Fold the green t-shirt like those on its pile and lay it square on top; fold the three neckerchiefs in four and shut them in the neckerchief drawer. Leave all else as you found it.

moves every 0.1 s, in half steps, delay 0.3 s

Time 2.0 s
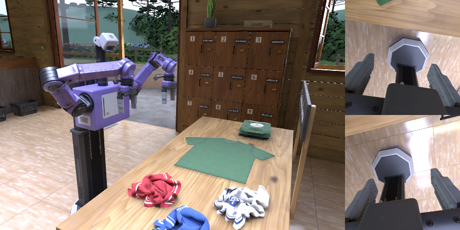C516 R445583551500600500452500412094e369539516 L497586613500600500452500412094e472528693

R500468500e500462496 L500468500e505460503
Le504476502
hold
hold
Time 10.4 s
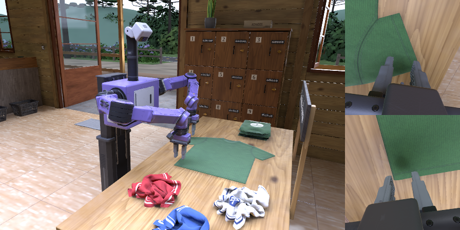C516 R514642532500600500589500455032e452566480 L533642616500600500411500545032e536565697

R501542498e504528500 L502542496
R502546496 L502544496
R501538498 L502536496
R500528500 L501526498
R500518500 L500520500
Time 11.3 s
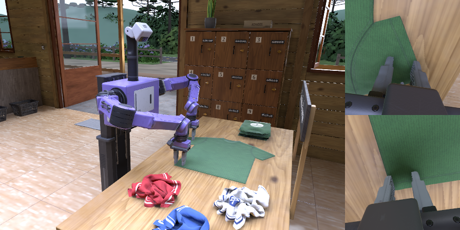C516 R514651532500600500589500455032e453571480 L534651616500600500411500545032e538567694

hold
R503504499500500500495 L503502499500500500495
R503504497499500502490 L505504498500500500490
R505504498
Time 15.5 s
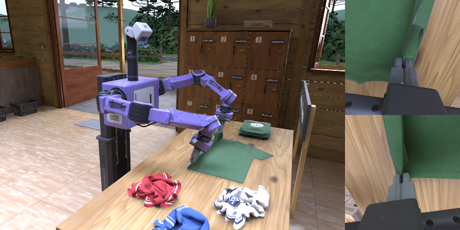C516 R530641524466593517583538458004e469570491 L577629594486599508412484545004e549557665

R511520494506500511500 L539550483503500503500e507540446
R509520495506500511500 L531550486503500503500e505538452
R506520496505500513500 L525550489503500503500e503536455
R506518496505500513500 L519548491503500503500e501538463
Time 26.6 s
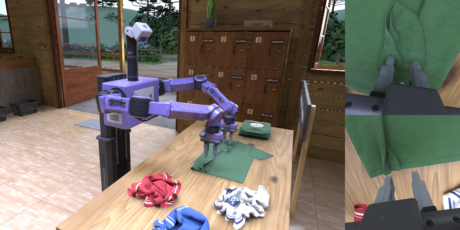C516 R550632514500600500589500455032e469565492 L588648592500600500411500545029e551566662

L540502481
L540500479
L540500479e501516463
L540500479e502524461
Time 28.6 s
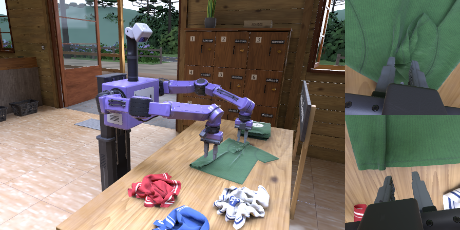C516 R550632514500600500589500455032e469565492 L607638580500600500411500545026e550568640

B513500500
B527500500
B541500500
B552500500
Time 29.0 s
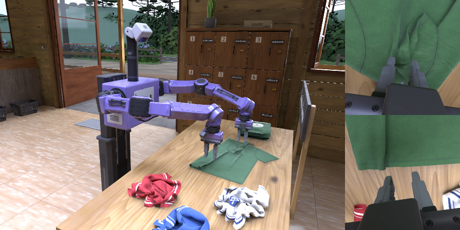C516 R551631513500600500589500455032e471565491 L608637580500600500411500545026e552568639

B559500500
B561500500
B559500500
B553500500
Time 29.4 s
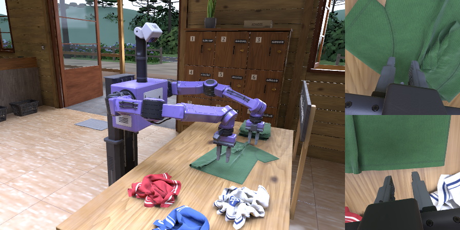C516 R570632503500600500589500455032e489565481 L627638570500600500411500545026e570568630

B545500500
B533500500
B519500500
hold
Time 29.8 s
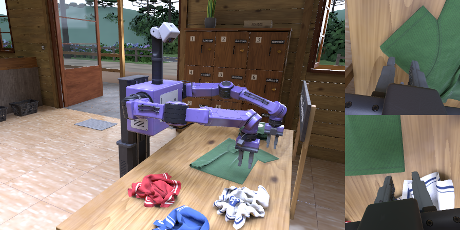C516 R590632492500600500589500455032e509565471 L647638558499600500411499545026e590568619

hold
hold
hold
hold
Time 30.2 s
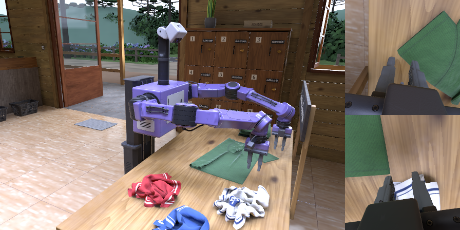C516 R594632490500600500589500455032e513565468 L651638556500600500411499545026e594568616

L503502499
hold
hold
hold
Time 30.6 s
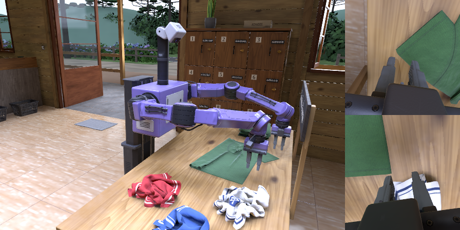C516 R594632490500600500589500455032e513565468 L651638556500600500411499545026e594568616

hold
R489516504500504500500 L495510497500504500500
R476528509500508500500 L489520495500508500503
R466540513500510500500 L485528495500510500500
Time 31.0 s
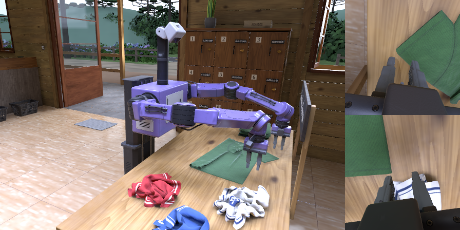C516 R594632490500600500589500455032e513565468 L651638556500600500411500545026e594568616

R464546512500512500497 L484532492500510500500
R463548514500512500497 L484532492500512500500
R464548512500512500500 L484532492500512500500
R463546514502512501500e483518484 L484532492500512500500
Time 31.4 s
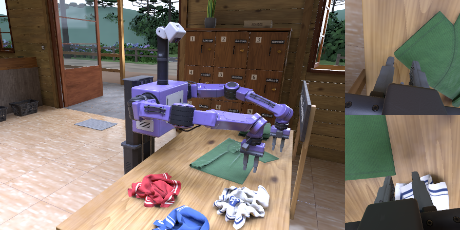C516 R590636491500600500587500451031e512565467 L649641556500600500413500549029e594569616

R465544515502510501500 L483532494498512499500
R473538510500508500500 L489528495
R486532507 L495524497
R495526502 L498520499
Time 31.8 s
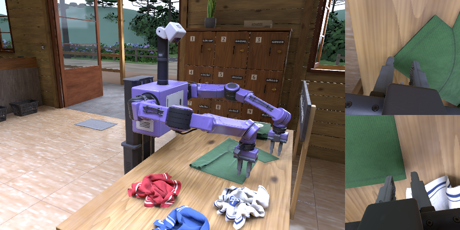C516 R584645493500600500583500445029e508568464 L646647554500600500417500555029e594571617

R499524502 L500518500
R500522500 L500516500
R500520500 L498514499
R500514500 L498510499
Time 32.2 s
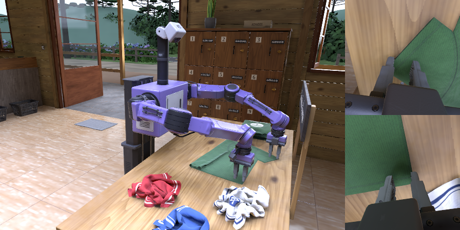C516 R582649494500600500582500443029e508569463 L646650554500600500418500557029e594572617

R500508500
hold
hold
R498504499500500500497 L500504500502500501496
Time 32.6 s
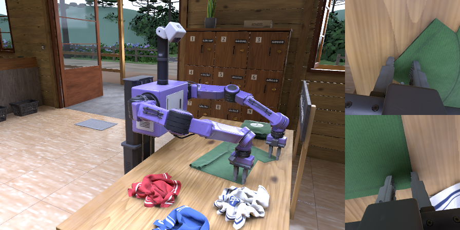C516 R582652494500600500582500443029e508571464 L646652554500600500418500557029e594573616

R497504501500500500490 L500504500502500501490
R497504503500500500490
R497504503 L500504500500500500496
R497504503
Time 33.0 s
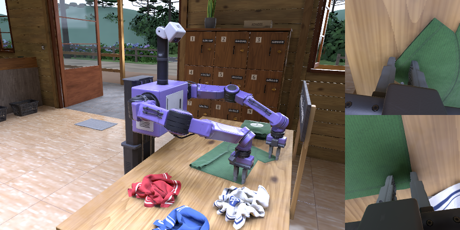C516 R582652494500600500582500443020e508571463 L646652554500600500418500557020e594573616

R497504503500500500493 L500504500500500500495
R495504502
R495506502500500500495 L502504501500500500494
R495504502500500500495 L502504501499500502494
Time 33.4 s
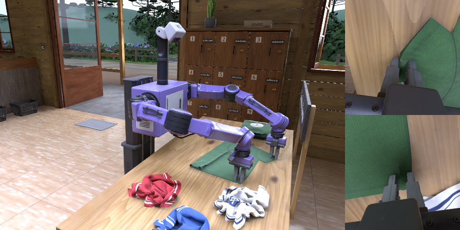C516 R581652495500600500582500443011e508570463 L645652554500600500418500557011e594573616

R495504502
hold
hold
R499504502501500503490 L500504500
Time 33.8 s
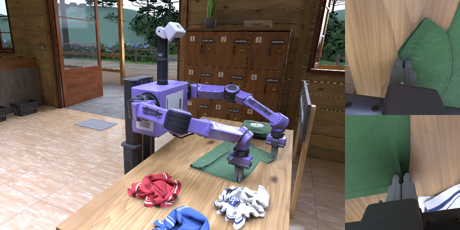C516 R580652495501600500582499443006e508570463 L646652554500600500418500557003e594574616

hold
hold
hold
R500500500 L503498497
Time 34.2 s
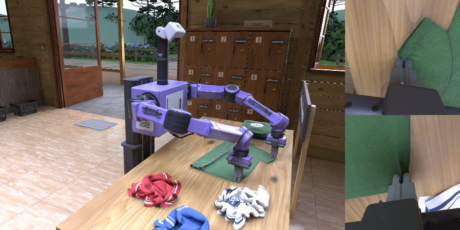C516 R580652496500600500582500443005e508570463 L645652554500600500418500557003e594574616

R500496500 L506494496
L510492493
R500494500 L512492492
L510494492
L510496492
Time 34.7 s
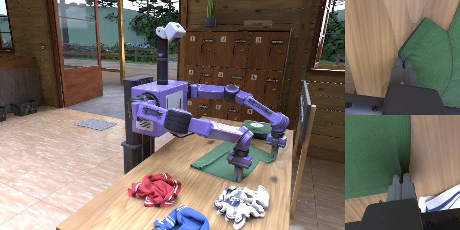C516 R580652496500600500582500443005e508570463 L646652554500600500418500557003e594574615

L507498494
hold
hold
hold
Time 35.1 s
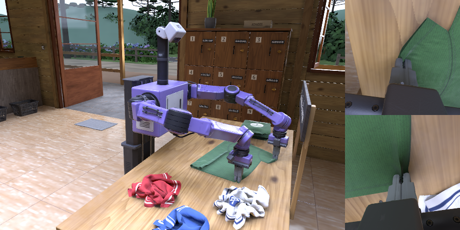C516 R580651496500600500582500443005e508570463 L648651553499600500418500557003e594574613

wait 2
R498496499498500495500e494500495 L500488500499500497500
R498490499495500491500e490496493 L499478502496500494500
R497486501492500488500e483494488 L497466503495500491500
R497482503491500487500 L493460506493502490500e508474545
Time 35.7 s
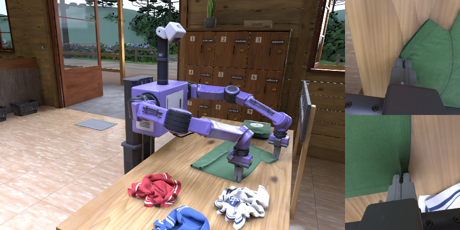C516 R580651496500600500582500443005e508570463 L648651552500600500418500557003e594574612

R496482505491502487500 L488456508493502490500e506468549
R494482504491502487500 L484456510493502490500
R493480506491502487500 L480452515493500490500
R490478507491500487500 L474450519493500492500
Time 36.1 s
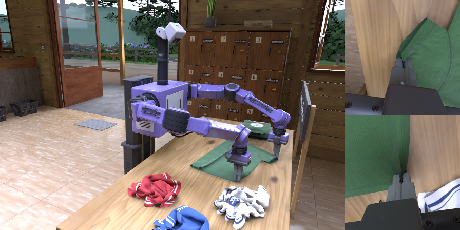C516 R580649496505600497582494443005e506569462 L648646553503600498418504557003e594571617

R487478509491500487500 L467448524494502493500
R483478512491500487500 L461448528494502493500
R483478514491502487500 L454452534495502491500
R480480515491502487500 L447456539493500490500e483472585
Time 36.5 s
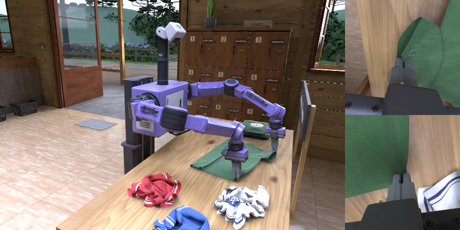C516 R579646497513599491581484443005e503566460 L644638555509599493419512557003e595563629

R477482516489502486500 L439460547493500492500e481482590
R475484517489502486500 L433464551494502493500
R473486521491500487500 L427472553494502493500
R470490522491500487500 L425482553494502493500
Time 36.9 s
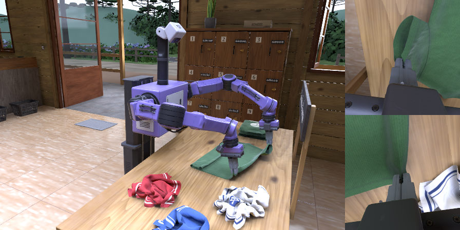C516 R576642499520597485579475444005e500562459 L637630561515598490420518557003e592558642

R470494522491500487500 L424492555494500493500
R471498520491502487500 L423500557494500493500
R471502520491502487500 L424508555495500491500
R471506520491502487500 L427516554495502491500e459532580
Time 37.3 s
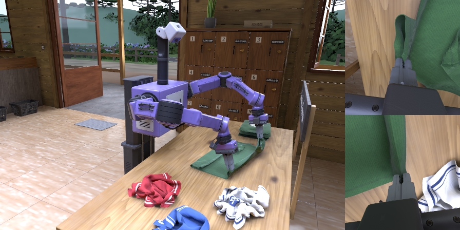C516 R572640502527594480577467445005e499560459 L627626568518597486421523557003e589557653

R474508519491502487500 L431524550495502491500
R476512518491502487500 L436532548494502493500
R478514514491500487500e511510505 L443538542494502493500
R481516513491500487500 L450542537494500493500
